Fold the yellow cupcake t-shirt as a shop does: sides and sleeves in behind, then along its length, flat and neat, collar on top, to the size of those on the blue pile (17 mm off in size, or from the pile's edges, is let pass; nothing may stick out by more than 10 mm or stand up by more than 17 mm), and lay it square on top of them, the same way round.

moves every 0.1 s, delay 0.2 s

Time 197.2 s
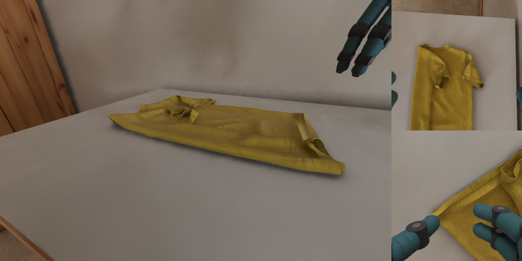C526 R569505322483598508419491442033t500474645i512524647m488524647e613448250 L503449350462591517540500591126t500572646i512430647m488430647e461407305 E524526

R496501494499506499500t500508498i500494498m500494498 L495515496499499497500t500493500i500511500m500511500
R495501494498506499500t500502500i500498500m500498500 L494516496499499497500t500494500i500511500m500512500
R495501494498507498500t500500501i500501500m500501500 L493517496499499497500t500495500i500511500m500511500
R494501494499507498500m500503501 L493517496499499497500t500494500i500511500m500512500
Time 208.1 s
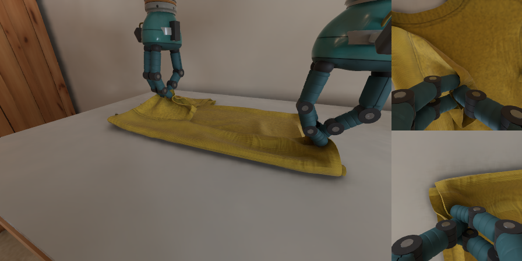C526 R544526299495600503409494541000t500504642i512502645m488494643e607448256 L483520341500600500561500579000t500505643i512495645m488495645e418433317 E524526

R499499493502500504500 L492491488500491500500
R498499493502500504500 L492492486500491500500
R498499494501500503500 L491492486500492500500
R498500495501500503500 L491493487500492500500
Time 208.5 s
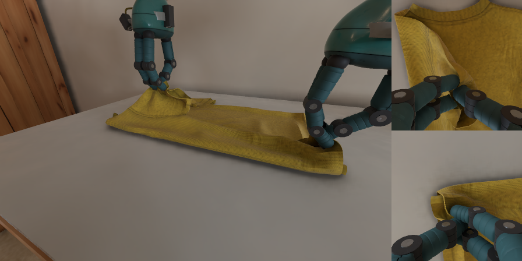C526 R544525296488599506410487541000t500504642i512502645m488494643e612448252 L480515336500600500547500588000t500505643i512495645m488495644e413430313 E524526

R499500495501500503500 L492495487500493500500
R499500495501500503500 L493496488499494500500
R499500496 L493496489499495500500
R499500498500500501500 L496497493500497501500
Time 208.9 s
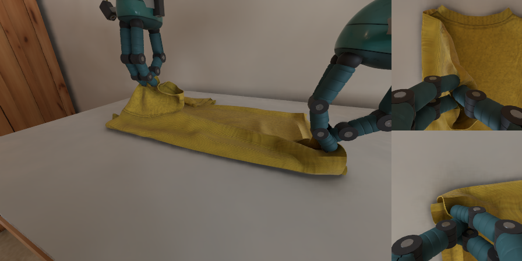C526 R543525293484598507410482540000t500504642i512502645m488494643e614449249 L476512330501600500536500593000t500505643i512495645m488495644e407430310 E524526

hold
hold
hold
hold
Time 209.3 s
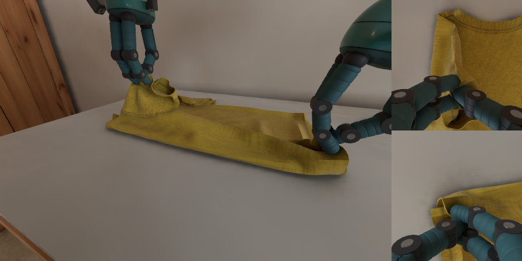C526 R542525293482598508411481540000t500504642i512502645m488494643e614449249 L475511328500600500533500594000t500505643i512495645m488495644e406430310 E524526

hold
hold
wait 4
R502501502 L501501502499498500500
R503502504 L502502505497497501500
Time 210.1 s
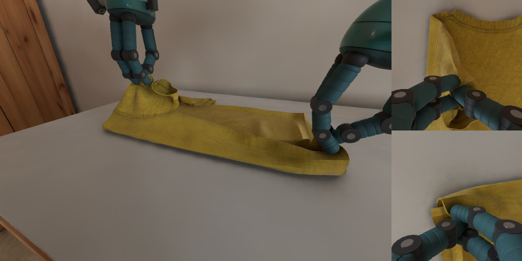C526 R543525293482598508411481540000t500504642i512502645m488494643e614449249 L475511328500600500533500594000t500505643i512495645m488495644e406430310 E524526

R504503506e499500501 L503503506496497502500
R504503506e499500501 L503503506495496503500
R503503505501500501500e502500498 L502504507495495503500
R502504504 L503505508495495503500
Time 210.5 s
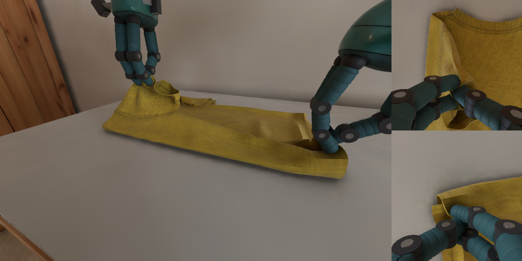C526 R544526294482598507410481540000t500504642i512502645m488494643e614449249 L475512329498600496530504595000t500505643i512495645m488495644e409430311 E524526

R502503503501500502500 L504506509494495503500
R502503503502500503500 L504507509494495503500
R502503502502501504500 L504507509494495503500
R502503501502500504500 L504508509494495503500e519504509
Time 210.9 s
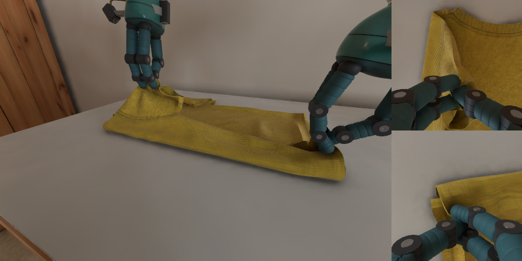C526 R545527296480598508411479540000t500504642i512502645m488494643e615450248 L477514333494599487522514597000t500505643i512495645m488495644e415430315 E524526

R502502502502500504500 L504509509493495503500e519503508
R501503502502500504500 L504510509492495502500e517508509
R501503501501500504500 L505511510492495501500
R501502501502500503500 L505511510492496501500
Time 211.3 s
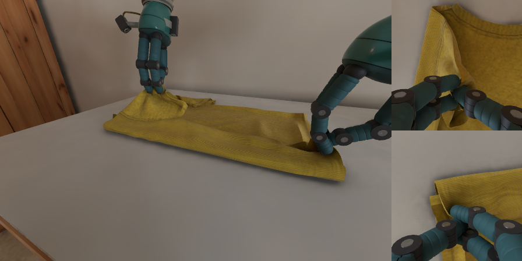C526 R545528297475596512412472539000t500504642i512502645m488494643e617452246 L478518336491597477514524596000t500505643i512495645m488495644e422432318 E524526

R502503501502501503500 L504512509492496501500
R501503501501500504500 L503512508492496501500
R501503501501500504500 L503511507493495501500
R501502501502500503500 L503510505495495501500
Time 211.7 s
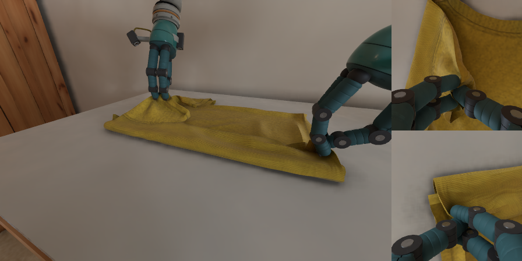C526 R546529298470594514414467539000t500504642i512502645m488494643e619454243 L480523340491593464507536593000t500505643i512495645m488495644e429438322 E524526

R501502500502500503500 L503510504496495501500
R501502500501500503500 L502509503496495502500
R501502500501500502500 L501508503496496502500
R500502501501500502500 L501507503497497502500
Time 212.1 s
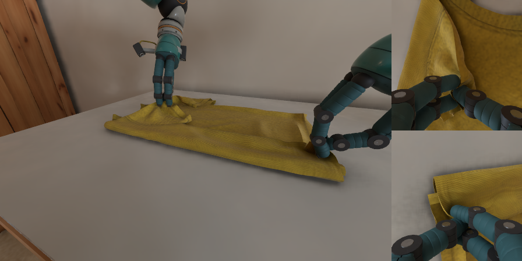C526 R546530298465592516416461538000t500504642i512502645m488494643e621456241 L481527342493589456500545590000t500505643i512495645m488495644e434444325 E524526

L501504502498498501500
hold
hold
hold
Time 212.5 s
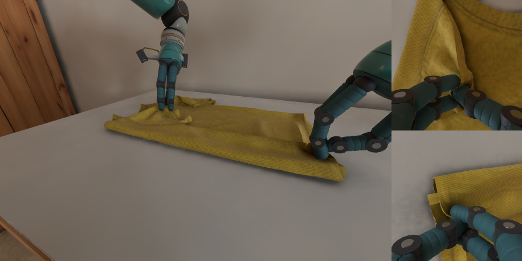C526 R546531298462591517417459537000t500504642i512502645m488494643e622457240 L482530343493587451494549587000t500505643i512495645m488495644e437447326 E524526

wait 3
Rt500520485i500481489m500487492 L500500499t500478486i500519490m500517491
R499499500t500507494i500493495m500499498 L500499499t500489493i500509495m500507496
Rt500487501i500509500m500516503 L500499499t500506501i500494500m500493501
R498499501t500477503i500517501m500524503 L500499498t500515502i500486501m500486502
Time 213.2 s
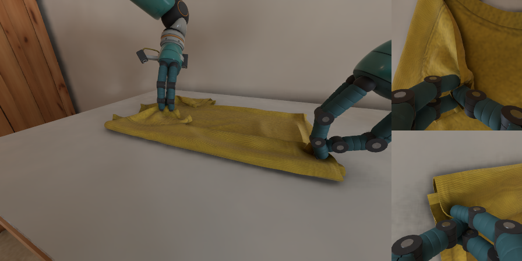C526 R546531298463591517417459537000t500504642i512502645m488494643e622457240 L482530343493587451494549587000t500505643i512495645m488495644e437447326 E524526

R498499501t500474504i500520502m500523504 L500499498t500517503i500485502m500485503
R498498501t500472506i500521504 L500498498t500512502
Rt500485503i500509501 L500498498t500504501i500496501m500496501
R498499501t500498501i500501501
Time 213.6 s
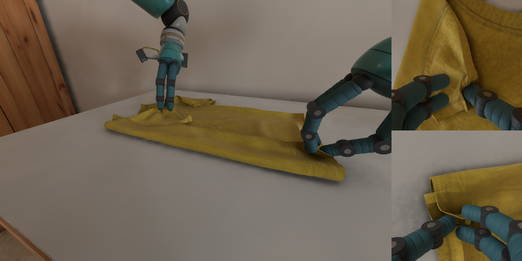C526 R545530299463591517417459537019t500480645i512519646m488514645e621457240 L482529342493587451494549587022t500520645i512481647m488481647e436446326 E524526

R498499501t500503500i500497500m500502501 L500499499
Rt500504500 L500499499
L500499499
Rt500501500
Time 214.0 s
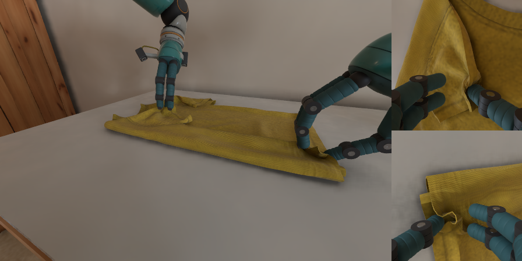C526 R545530299463591517417459537025t500478646i512520647m488519646e621457241 L482529342493587451494549587023t500521646i512480647m488480647e436446326 E524526

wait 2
R501496499t500496500i500504500m500504500 L500496502t500504500i500497500m500497500
R503491498 L500492505
R505488498i500503500m500503500 L501489506
R506487498 L501488507
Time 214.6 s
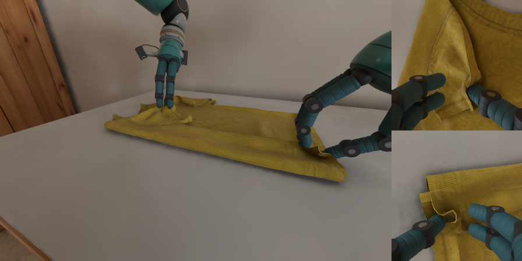C526 R545529299462591517417459537026t500478646i512521647m488521647e621457240 L482527342493587451494549587026t500522646i512479647m488479647e436446325 E524526

R506486498 L501487508
R505486498 L502487507
R505487497 L502488506
R504490498 L501491505
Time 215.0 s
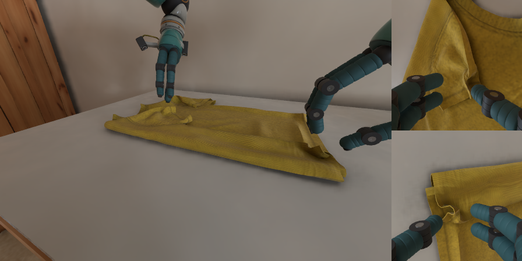C526 R547523298462591517417459537030t500476646i512523647m488523647e623454237 L482522346493587451494549587030t500524646i512478647m488477647e437444325 E524526

R502495499 L500495503
hold
hold
hold
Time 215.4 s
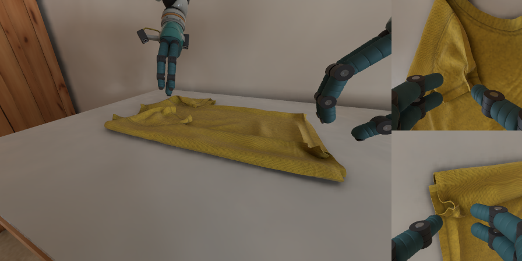C526 R549520297463591517417459537030t500476646i512523647m488523647e624452235 L483519347493587451494549587030t500524646i512478647m488477647e438444325 E524526

R502498502499502499500t500497500i500503500m500503500 L501496500501503500500t500507500i500492500m500492500
R504496504498505499500 L503492499503507499500t500515500i500484500m500484500
R505495505497506499500 L504489499504509499500t500523500i500477500m500477500
R506495505497506499500 L504489499504510499500t500526499i500473499m500473499
R506495506497506498500 L505488498503510499500t500526499i500472499m500472499
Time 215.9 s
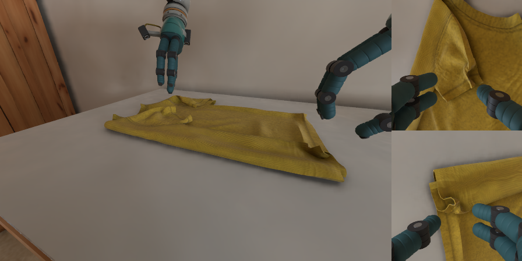C526 R550518298464592517418460542034t500474646i512525647m488525647e623451235 L483516347490588454500546589049t500534646i512468647m488468647e438442325 E524526

R506495506497507498500e497492504 L505487498504511499500t500528499i500474499m500472499e503487496
R506494506497507498500 L505486498504512499500t500521500i500479499m500479499e504487496
R506494506497508498500 L505486498504513499500t500512500e502489496
R507495507496508498500 L505485498505513499500t500504500e502488496
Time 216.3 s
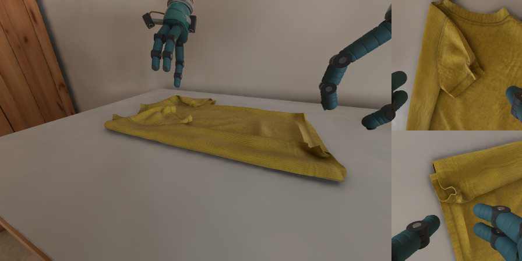C526 R553516301469594516423465553036t500473646i512526647m488526647e622448237 L486510347484591462518540590123t500571646i512432647m488430647e440436323 E524526

R507494508496508498500 L505484498505513499500t500502500
R507495508496509498500 L505484498505514498500t500501500
R507494508496510498500 L506483498505515498500
R506495509496510498500 L506482498505515498500
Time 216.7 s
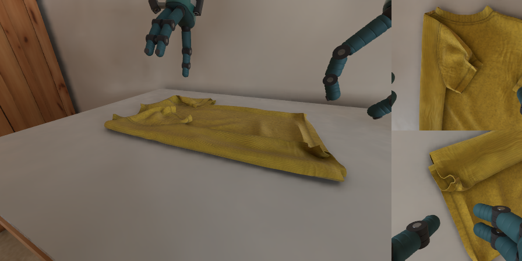C526 R556514304473595514428470563036t500473646i512526647m488526647e621447239 L487504346480594472534534588126t500575646i512426646m488426646e440432322 E524526

R506495509496509497500 L506482497506515499500
R507495509496510497500 L506481498506516499500
R507495509496510497500 L506481497506516498500
R506497510496510497500 L506481497506516498500
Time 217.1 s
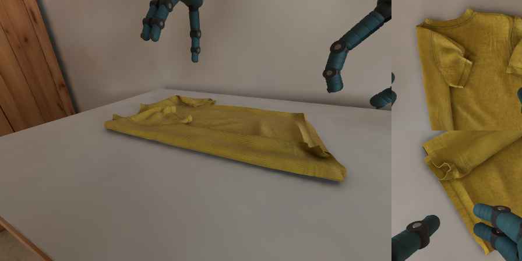C526 R559511307478597512438477575036t500473646i512526647m488526647e618445242 L490497345477596485555526580126t500576646i512426646m488426646e439427319 E524526

R505497510496511498500 L506481497506517498500
R505498510495511498500 L506481498506517499500
R505499510495511497500 L507480498506517499500
R505500510496511497500e490495510 L506480497506517498500e496488492
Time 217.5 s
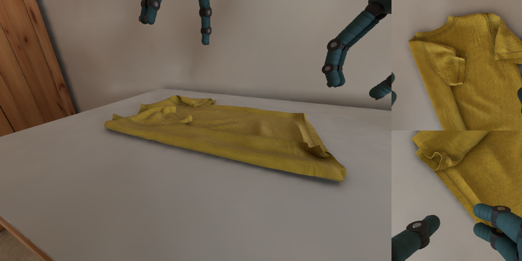C526 R562510312483598509450484585036t500473646i512526647m488526647e615443245 L493488345478598500574517565126t500576646i512426646m488426646e438422317 E524526

R505499510497511498500 L506480497506517498500
R504499510498511498500 L506481497506517498500
R504500510499511498500 L506481497506516498500
R503501510499511498500 L505482498506516498500
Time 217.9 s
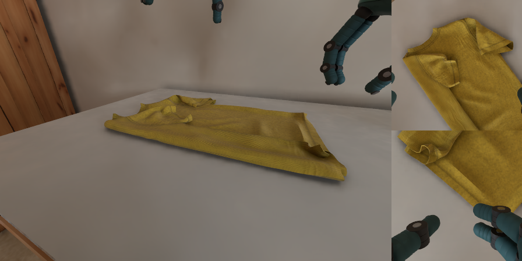C526 R564509316488599505465491593036t500473646i512526647m488526647e612442250 L496479344482597514589510545126t500576646i512426646m488426646e436417314 E524526

R503500510498512498500 L506481498506516498500
R503500509498511498500 L505482498505516499500
R503501509499511498500 L505482498505516499500
R503501509499511498500 L506483498506515498500
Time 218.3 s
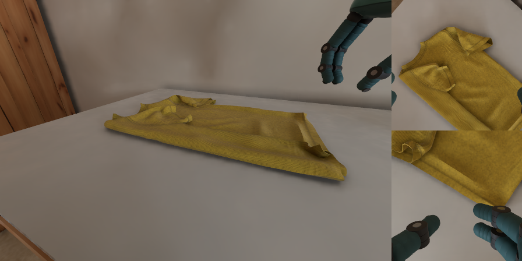C526 R566509320492600504481494598036t500473646i512526647m488526647e609442253 L498471343490596527597504522126t500576646i512426646m488426646e432415311 E524526

R502501509498510498500 L505483498506515498500e491502499
R502501509498509499500 L504484498505514499500e491503500
R502502509499509499500 L504485498505514499500
R502502508499509498500 L505485498505513498500
